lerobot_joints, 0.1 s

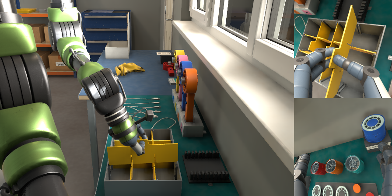R joints 58 10 60 73 -109 19, 469 -440 199, 77 31 -55, 6 -90 -43, 126, tips 0 -75 146, 12 74 147, -12 74 147. L joints -62 -7 91 -20 -60 155, 342 -35 150, 41 45 -79, 21 -89 -40, 0, tips 0 -9 136, 12 -21 145, -12 -21 145. Torso joints 813. Base. Camera 335 -695 592, 2 92 -40, 100 -2 1
{"right_j1.pos": 58.1, "right_j2.pos": 10.4, "right_j3.pos": 60.0, "right_j4.pos": 73.1, "right_j5.pos": -109.4, "right_j6.pos": 18.9, "right_grip.pos": 100, "right_thumb_x.pos": 0.0, "right_thumb_y.pos": -74.9, "right_thumb_z.pos": 145.6, "right_index_x.pos": 11.5, "right_index_y.pos": 73.7, "right_index_z.pos": 146.7, "right_middle_x.pos": -11.5, "right_middle_y.pos": 73.7, "right_middle_z.pos": 146.7, "left_j1.pos": -62.2, "left_j2.pos": -6.8, "left_j3.pos": 90.9, "left_j4.pos": -19.8, "left_j5.pos": -59.8, "left_j6.pos": 155.3, "left_grip.pos": 0, "left_thumb_x.pos": 0.0, "left_thumb_y.pos": -8.9, "left_thumb_z.pos": 136.3, "left_index_x.pos": 11.5, "left_index_y.pos": -20.8, "left_index_z.pos": 144.9, "left_middle_x.pos": -11.5, "left_middle_y.pos": -20.9, "left_middle_z.pos": 145.1, "t1.pos": 813.0, "forward.pos": 0.0, "left.pos": 0.0, "turn_left.pos": 0.0}

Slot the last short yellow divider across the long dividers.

{"right_j1.pos": 58.1, "right_j2.pos": 10.4, "right_j3.pos": 59.9, "right_j4.pos": 73.1, "right_j5.pos": -109.4, "right_j6.pos": 18.9, "right_grip.pos": 100, "right_thumb_x.pos": 0.0, "right_thumb_y.pos": -74.8, "right_thumb_z.pos": 145.6, "right_index_x.pos": 11.5, "right_index_y.pos": 73.6, "right_index_z.pos": 146.8, "right_middle_x.pos": -11.5, "right_middle_y.pos": 73.6, "right_middle_z.pos": 146.8, "left_j1.pos": -62.9, "left_j2.pos": -6.8, "left_j3.pos": 89.5, "left_j4.pos": -20.3, "left_j5.pos": -58.6, "left_j6.pos": 156.6, "left_grip.pos": 0, "left_thumb_x.pos": 0.0, "left_thumb_y.pos": -19.7, "left_thumb_z.pos": 129.1, "left_index_x.pos": 11.5, "left_index_y.pos": -5.9, "left_index_z.pos": 139.4, "left_middle_x.pos": -11.5, "left_middle_y.pos": -6.2, "left_middle_z.pos": 139.7, "t1.pos": 813.0, "forward.pos": 0.0, "left.pos": 0.1, "turn_left.pos": 0.0}
